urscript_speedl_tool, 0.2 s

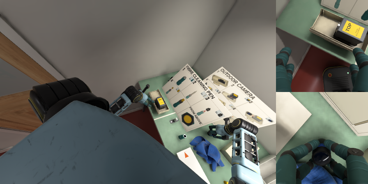R 530 707 89, 0 100 0, 89 0 -45, 7, tips 19 -12 129, 19 11 130, -19 11 130, -19 -12 131. L 51 601 314, 36 87 35, 70 0 -72, 112, tips 19 66 131, 19 -66 131, -19 -66 131, -19 66 131. Base. Head 39 59. Camera 750, 0 85 52, 100 0 0

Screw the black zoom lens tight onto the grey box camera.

speedl(in_tool([-0.016, 0.014, -0.149, 0.06, 0.11, 0.22]), a=5) # right
rq_move(255) # right
set_thumb([0.000, 0.000, 0.000]) # right
set_index([0.000, 0.000, 0.000]) # right
set_middle([0.000, 0.000, 0.000]) # right
set_ring([0.000, 0.000, 0.000]) # right
speedl(in_tool([0.000, 0.000, 0.000, 0.00, 0.00, 0.00]), a=5) # left
rq_move(0) # left
set_thumb([0.000, 0.000, 0.000]) # left
set_index([0.000, 0.000, 0.000]) # left
set_middle([0.000, 0.000, 0.000]) # left
set_ring([0.000, 0.000, 0.000]) # left
set_base([0.000, 0.000, 0.00])
set_head([0.00, 0.00])
